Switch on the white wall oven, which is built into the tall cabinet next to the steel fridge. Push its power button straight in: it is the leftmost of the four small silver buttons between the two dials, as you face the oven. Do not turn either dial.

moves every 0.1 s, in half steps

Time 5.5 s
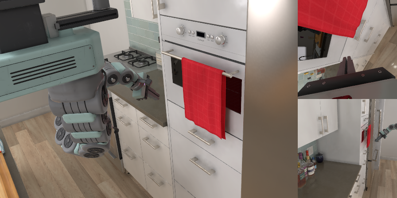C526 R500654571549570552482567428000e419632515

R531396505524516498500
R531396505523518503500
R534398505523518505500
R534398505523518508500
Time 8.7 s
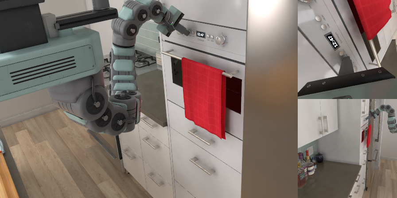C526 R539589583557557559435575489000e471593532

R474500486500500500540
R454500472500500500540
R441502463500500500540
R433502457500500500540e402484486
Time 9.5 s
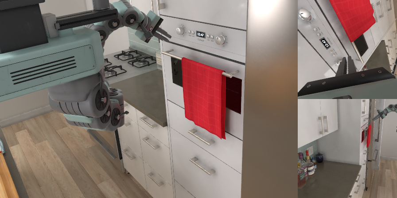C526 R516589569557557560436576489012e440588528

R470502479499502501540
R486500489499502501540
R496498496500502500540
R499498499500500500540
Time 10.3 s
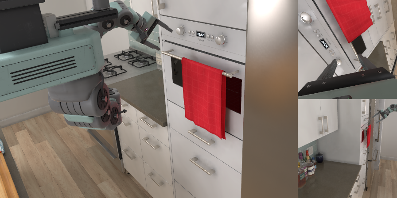C526 R513589567557557559436576489084e434587527

hold
hold
hold
hold
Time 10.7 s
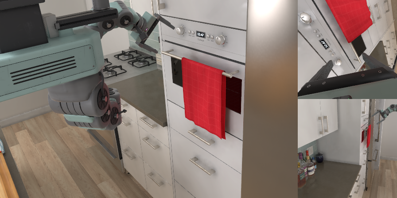C526 R513589567557557559435576490110e434587527

hold
hold
hold
hold
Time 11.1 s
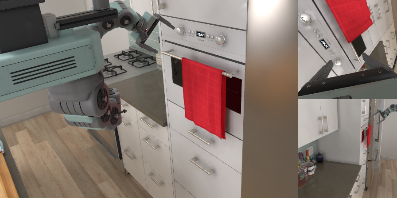C526 R513589567557557559435576490110e434587527

hold
hold
hold
hold
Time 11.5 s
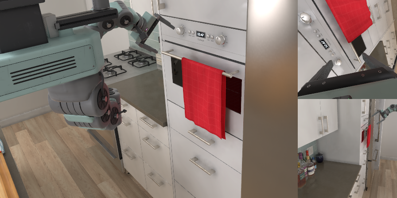C526 R513589567557557559435576490110e434587527

done
